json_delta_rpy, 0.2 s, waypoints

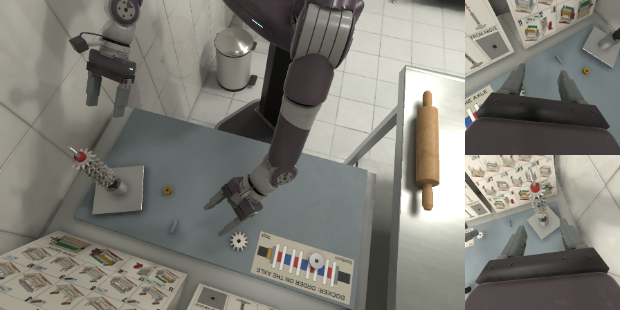R 603 39 302, 65 35 -67, 47 -88 1, 67. L 532 394 147, 74 -9 -66, -12 -99 0, 67. Base. Camera 593 533 849, -26 -33 -91, -80 61 1

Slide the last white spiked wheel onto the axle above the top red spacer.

{"right": {"position": {"x": -0.3, "y": -0.7, "z": 0.2}, "rotation": {"roll": 0.3, "pitch": -0.1, "yaw": -0.1}}, "left": {"position": {"x": -34.2, "y": 63.7, "z": -47.5}, "rotation": {"roll": 0.4, "pitch": 0.1, "yaw": 4.0}}, "base": {"forward": 0.2, "left": 0.8, "turn_left": 0.0}}
